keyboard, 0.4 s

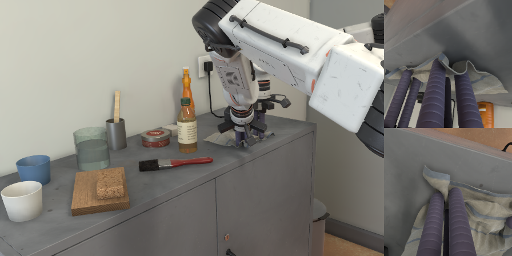R 211 433 1340, -1 100 0, 30 0 -95, 10. L 145 429 1264, 8 81 58, -91 29 -29, 16. Camera 447, -1 29 96, 100 5 0

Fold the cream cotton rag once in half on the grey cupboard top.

R> a3 s3 x6 L> f1 x8
